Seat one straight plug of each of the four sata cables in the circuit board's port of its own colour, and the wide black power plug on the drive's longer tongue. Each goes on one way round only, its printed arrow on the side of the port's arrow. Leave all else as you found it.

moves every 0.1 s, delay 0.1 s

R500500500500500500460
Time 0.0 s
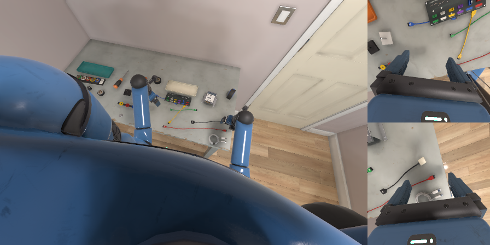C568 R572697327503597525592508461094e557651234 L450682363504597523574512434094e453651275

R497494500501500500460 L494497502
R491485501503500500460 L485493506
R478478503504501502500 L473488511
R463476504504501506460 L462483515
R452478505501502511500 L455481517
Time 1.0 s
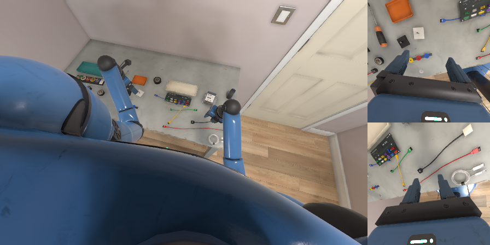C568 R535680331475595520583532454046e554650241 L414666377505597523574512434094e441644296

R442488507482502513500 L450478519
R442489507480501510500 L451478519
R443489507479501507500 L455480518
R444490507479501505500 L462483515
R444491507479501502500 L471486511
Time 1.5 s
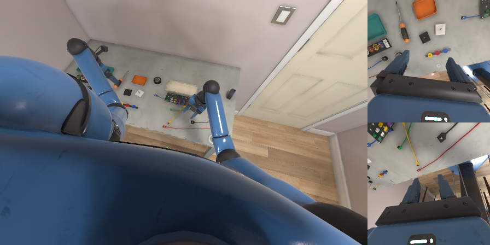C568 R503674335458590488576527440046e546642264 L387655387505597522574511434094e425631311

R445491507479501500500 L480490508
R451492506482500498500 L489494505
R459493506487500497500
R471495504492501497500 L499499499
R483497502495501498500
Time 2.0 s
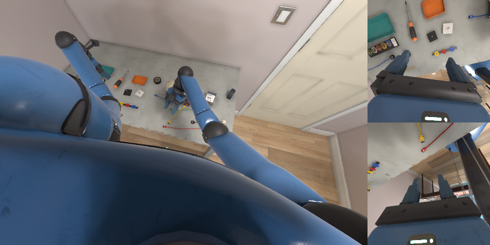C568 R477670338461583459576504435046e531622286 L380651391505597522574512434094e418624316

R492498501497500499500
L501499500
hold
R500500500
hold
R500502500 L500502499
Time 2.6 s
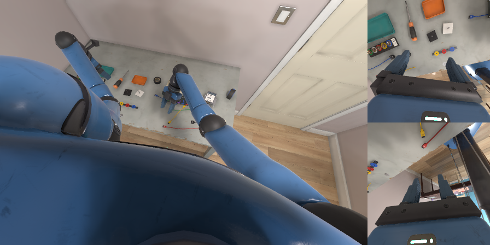C568 R473670338462582456575500434046e527615290 L380651391504597523574512434094e418625316

R500507500e500507500 L500506499e500507500
R500513500e500515499 L500513500e500514500
R500519500e500520499 L500519500e500519500
R500523500e500520500 L500523500e501522499
R500525500e500520500 L500525500e501522499
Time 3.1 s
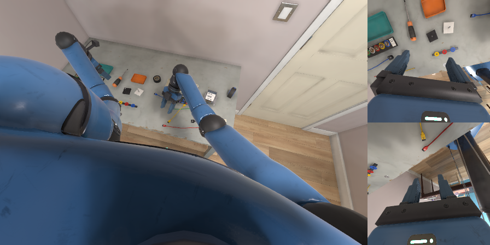C568 R473670338462582457575500434046e527615291 L380651391504597523574512434094e418625316

R500523500e500520500 L500523500e501521499
R500520500e500521500 L500520500e500521500
R500521500e500522499 L500521499e500521500
R500521500e500522499 L500521499e500521500
R500519500e500521499 L500519500e500521500
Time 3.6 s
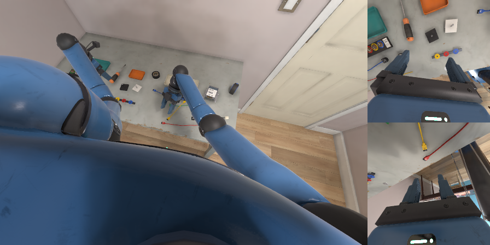C568 R473672338462582456575500434046e527615291 L380653391504597522574512434094e419625316

R500520500e500521499 L500519500e500521500
R500520499e500521499 L500520500e500521500
R500520499e500521499 L500520500e500521500
R500520500e500521500 L500519500e500520500
R501518500e500521500 L501518500e500520500
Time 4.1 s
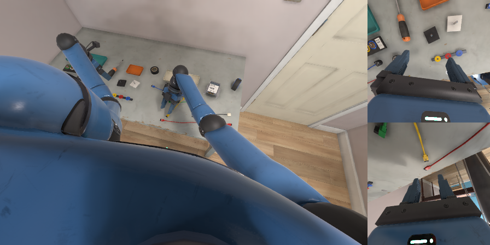C568 R473671338462582456575500434046e527615291 L380653391504597523574512434094e418625316

R501513500e500521499 L501514500e499519501
R500507500e500513499 L500507500e499511501
hold
hold
hold
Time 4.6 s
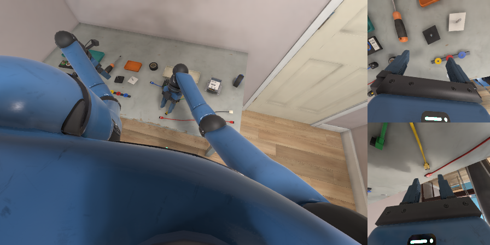C568 R473669338462582456575500434046e527615290 L380651391504597523574512434094e418624316

hold
hold
R500508500500500499480
R500515500501499499500
R500516500
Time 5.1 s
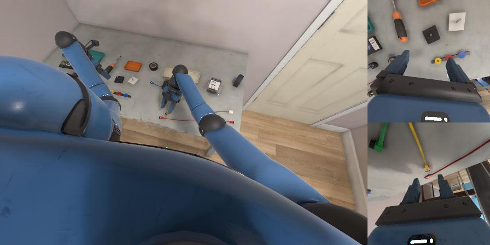C568 R473672338463582456576499434046e526615291 L380651391504597523574512434094e418625316

R500515500
R501512500
R501510500
R500507500
R500504500500500500474
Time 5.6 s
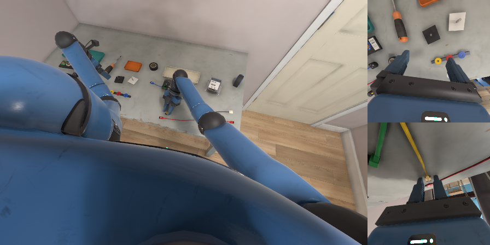C568 R473679338463582457576500435026e526613292 L380651391504597523574512434094e418625316

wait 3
L500500500
hold
hold
R499494499
R498482499501500500500
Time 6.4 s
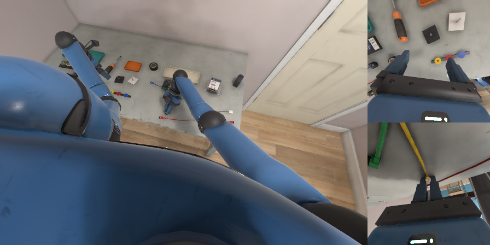C568 R473679339463582457576500435013e525612293 L380651391504597523574512434094e418625316

R497465502505499501500
R498454504509499501500
R500453511518498498500
R503458518526496493500
R504467522531496489500
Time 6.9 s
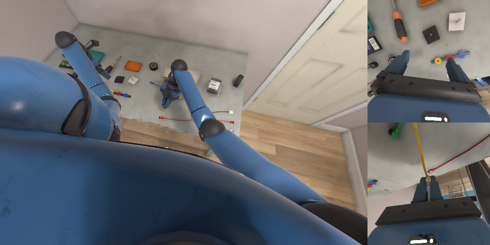C568 R473660341464589471577510437013e526620287 L380651391504597523574512434094e418625316

R504477524532496487500
R505485525532497485500
R506490525533497484500
R507494526533497483500
R506497523527498485500
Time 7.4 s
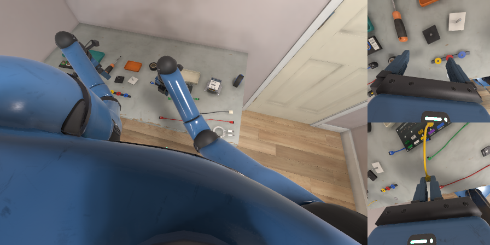C568 R475648354488596526586524454013e521626277 L380651391504597522574512434094e418625316

R503498513516499491500
hold
hold
hold
hold
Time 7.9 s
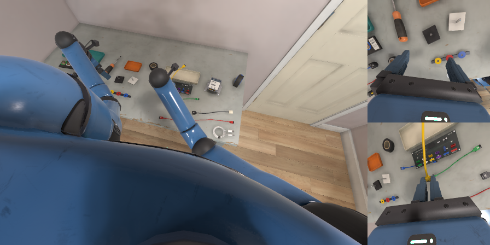C568 R477647361500587550590522462013e520629272 L380651391504597523574512434094e418625316

R500500500
hold
hold
hold
hold
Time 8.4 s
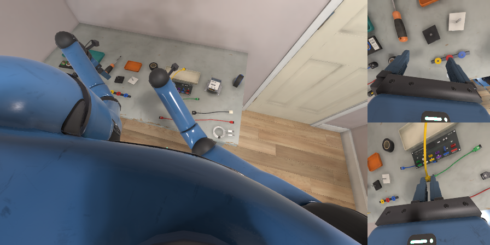C568 R477648361500587550590522462013e520629272 L380651391504597523574512434094e418625316

hold
hold
hold
hold
hold
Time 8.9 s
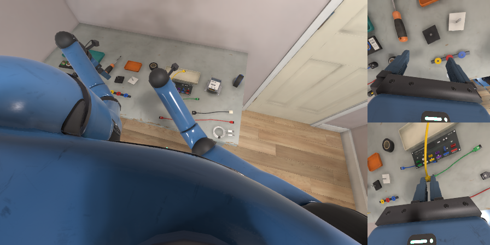C568 R477648361500587550590522462013e520629272 L380651391504597523574512434094e418625316

hold
hold
hold
hold
hold
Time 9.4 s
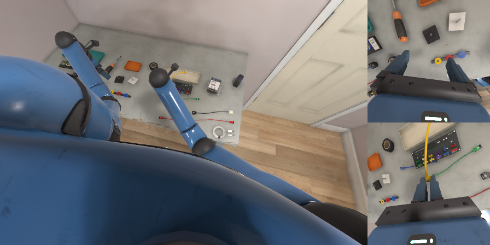C568 R477648361500587550590522462013e520629272 L380651391504597523574512434094e418625316

hold
hold
hold
hold
hold
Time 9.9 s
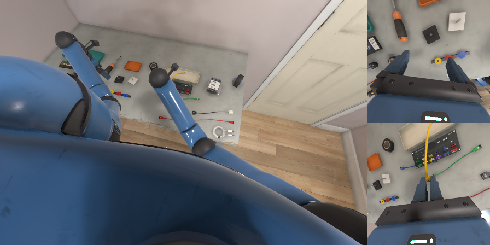C568 R477648361500587550590522462013e520629272 L380651391504597523574512434094e418625316

hold
hold
hold
hold
hold
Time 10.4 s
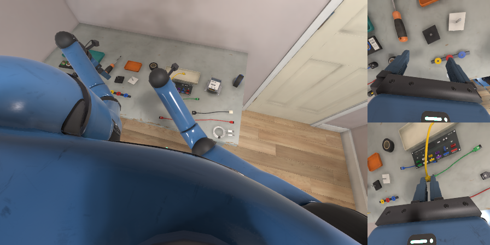C568 R477648361500587550590522462013e520629272 L380651391504597523574512434094e418625316

hold
hold
hold
hold
hold
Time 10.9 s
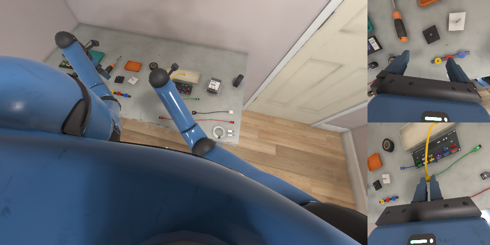C568 R477648361500587550590522462013e520629272 L380651391504597523574512434094e418625316

hold
hold
hold
hold
hold
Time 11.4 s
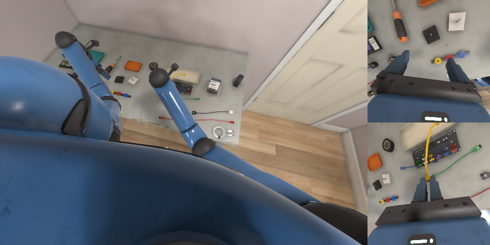C568 R477648361500587550590522462013e520629272 L380651391504597523574512434094e418625316

hold
hold
R504504512504499497500
R508509525508498493500
R511516537512497488500
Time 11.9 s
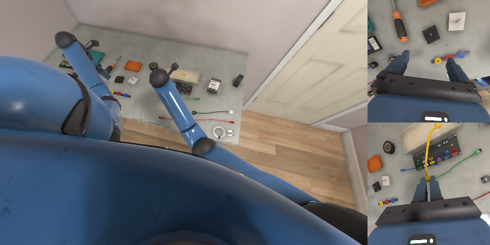C568 R478649365502585553591521463013e520629272 L380651391504597523574512434094e418625316

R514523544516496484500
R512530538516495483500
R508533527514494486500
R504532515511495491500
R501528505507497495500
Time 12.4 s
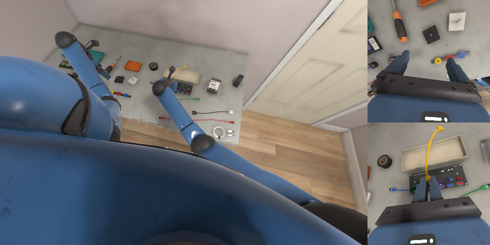C568 R483664383517566573597503474013e519627274 L380651391504597523574512434094e418625316

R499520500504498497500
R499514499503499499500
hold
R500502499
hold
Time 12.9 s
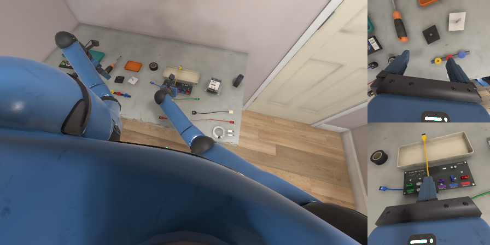C568 R483672384518560578597502476000e519628273 L380651391504597523574512434094e418625316

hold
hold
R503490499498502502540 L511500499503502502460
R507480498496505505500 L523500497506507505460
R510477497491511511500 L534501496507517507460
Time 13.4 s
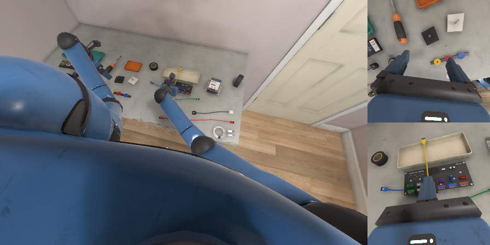C568 R484669383518562576597504474000e520628273 L383651390503597526572516432093e420626315

R512479497486516517500 L541501496506526509460
R512481497483519520500 L543502496505531511500
R512485497482521521500 L542503496503534511500
R511487497482522522500 L541503496502535511500
R510489496481521522500 L541502496502535511500
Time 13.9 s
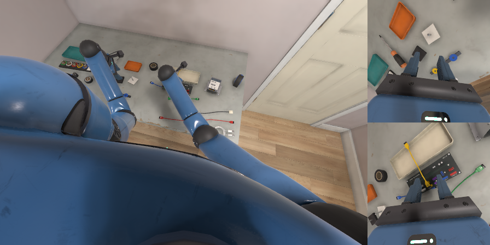C568 R490659382513586549578522441040e521621282 L405652388501594534522533408046e433637307

R510490496481521522500 L541502496502535511500
R511490496482521522500 L540503496502534511500
R511491496482521522500 L539503496501534511500
R510492496481521522500 L540503496500535512500
R510492497481521522500 L540504496500535512500
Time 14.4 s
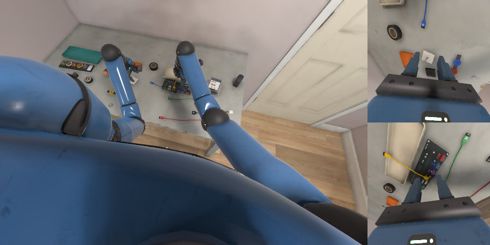C568 R496654380487598516537520409040e528611295 L428654386503594535453532418046e443642301

R510493497482521522500 L540505496500535511500
R511493496482521522500 L541504496500535511500
R511493496482521522500 L542505495499534511500
R511494496482521522500 L544506495498534510500
R511494496482521522500 L545507496498535510500
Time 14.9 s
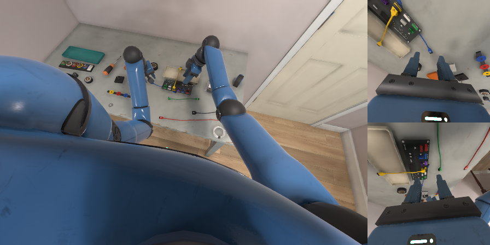C568 R501650378449586496494491401040e542606301 L451657384505595531407515467046e451644298

R511494496482521522500 L548509496497535510500
R511494496483520522500 L550512495496532509500
R510495496485518519500 L546514495494523506500
R510495496487515516500 L538516495493512503500
R509495496491510511500 L524516497495505501500
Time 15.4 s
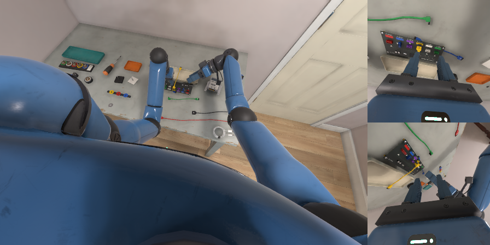C568 R507647376419558498469453417040e554613298 L476663382504598520402500521046e460643300

R508496496495506507500 L512514499496501501500
L505508499498500500500
R501499499
hold
L499500500
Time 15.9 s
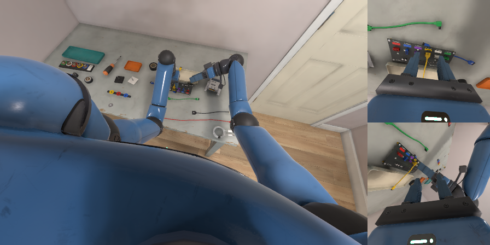C568 R510646374414550501467445423040e558618294 L482668381504599516403500523046e463643301

L500501500501500500478
L500505498504499499500
L500509497507498498500
L500512497501499499500
L500512497492500501500
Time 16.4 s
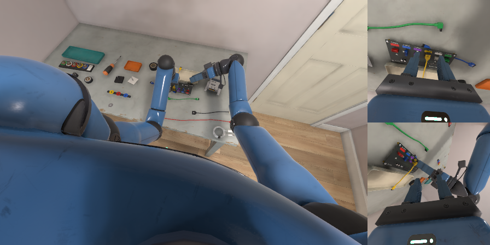C568 R510646374414550500468445423040e558618294 L482671380505598521402500521046e462645296

L500511499490500502500
L500509500492500502500
L500506499494500502500
L500503499497500501461
hold
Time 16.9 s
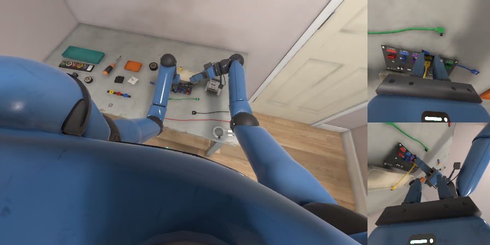C568 R510646374414550500468445423040e558618294 L482676380502600507402500521017e463642301

hold
hold
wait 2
R492495507499504501497 L500490500503500499500
R483490514497507502497 L501479501508501498500
R475489517496509503500 L502473501516504497500
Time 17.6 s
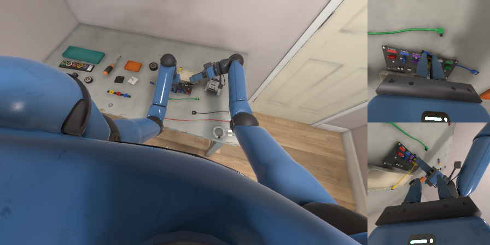C568 R509645376413550502466444424040e557618294 L482675380502600509402500521013e463642301

R471490519497510503500 L504471501523508495500
R475494514498507502500 L505474501527512494500
R482499507 L505476502529514494500
R491501503 L505478502529515494500
L505480502528516495500
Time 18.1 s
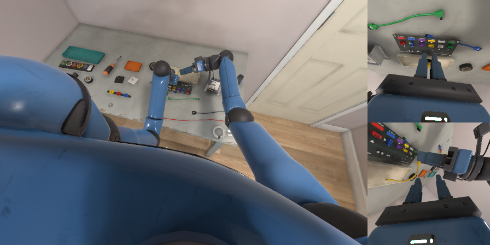C568 R496642384412547510459439432037e552614297 L484661381516587547407496538013e459649285

L505483503524516496500
L504486502518515497500
L503489501511512498500
L502493501506508499500
L501497501502504499500
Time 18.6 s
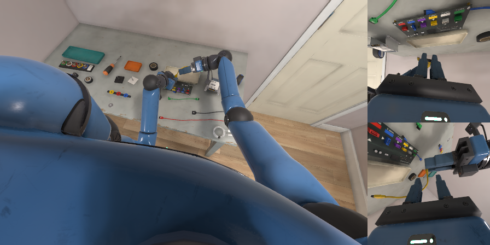C568 R495642384412547511459439432037e551613298 L486652382538562569421484559013e455651270

hold
hold
hold
L500499500
hold
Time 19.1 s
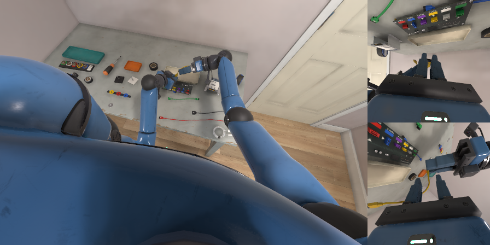C568 R495642384412547511459439432037e551613298 L487651382541560568423483561013e455651270

hold
hold
hold
hold
hold
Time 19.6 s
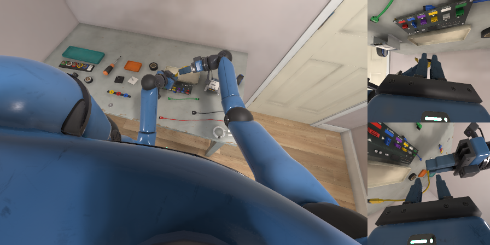C568 R495642384412547511459439432037e551613297 L487651382541560568422483561013e455651271

hold
hold
hold
hold
hold
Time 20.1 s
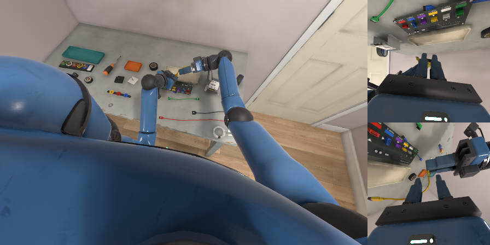C568 R495642384412547511459439432037e551613297 L487651382541560568422483561013e455651271

hold
hold
hold
hold
hold
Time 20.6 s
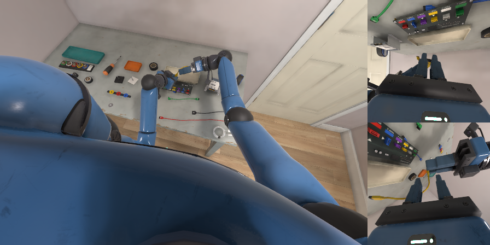C568 R495642384412547511459439432037e551613297 L487651382541560568422483561013e455651271

R493503501500500500485
R487506502
R486507502501500500500
R487506501
R490505501
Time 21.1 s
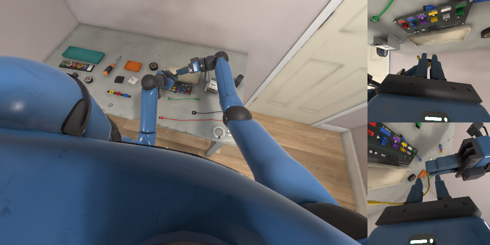C568 R491644384412547511459439432026e549612298 L487651382541561568422483561013e455651271

R493503501
R495502501
R496502500500500500478
R498501500
hold
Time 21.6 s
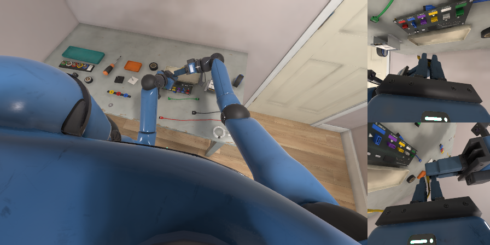C568 R487646385412546511459440431008e547610299 L487651382541560568422483561013e455651271

hold
hold
hold
hold
hold
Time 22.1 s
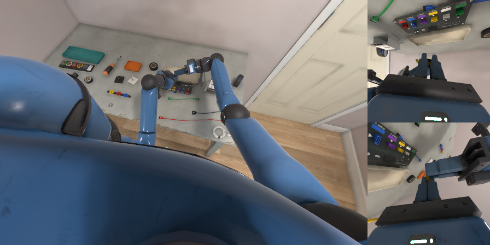C568 R487646385412547511459440431006e547610299 L487651382541561568422483561013e455651271

hold
hold
hold
L500500500500500500510
L500500500500500500509
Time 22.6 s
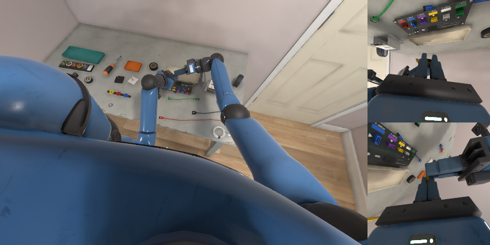C568 R487646385412547511459440431006e547610299 L487651382541561568422483561013e455651271

hold
hold
L500499499500500500521
L498496496
L495493491
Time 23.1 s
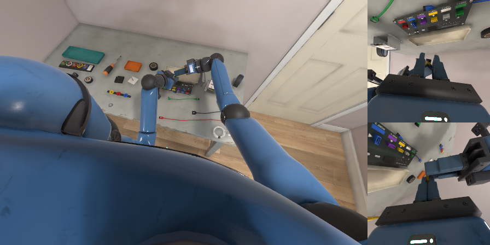C568 R487646385412547511459440431006e547610299 L487651382541561568422483561022e455651271

L492489486
L490485484
L491486485
L494490489
L497495494
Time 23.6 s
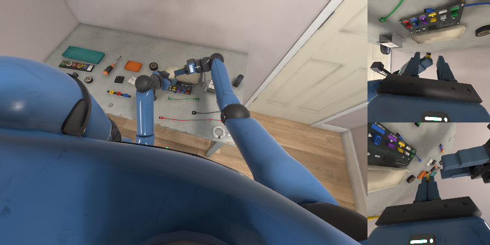C568 R487646385412546511459440431006e547610299 L483645375541560568422483561044e455651267

L499498498
hold
hold
R497504500504497497500 L490500504503501501503
R495509500509494492500 L480500510505503502500
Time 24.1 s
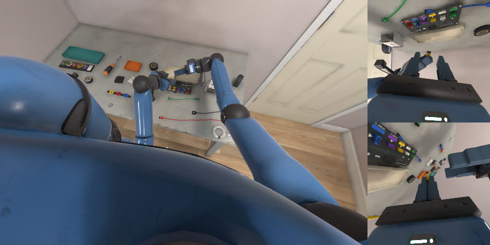C568 R487647385412547511459440431006e547610299 L481643374541560569423483561044e454651266

R493512500514491488500 L474503514504510509500
R492515501518489484500 L472506516503516517500
R492518501520487482500 L473508517500519523500
R493519501520487483500 L475509515498519526500
R494518500518489485500 L478509514496519527500
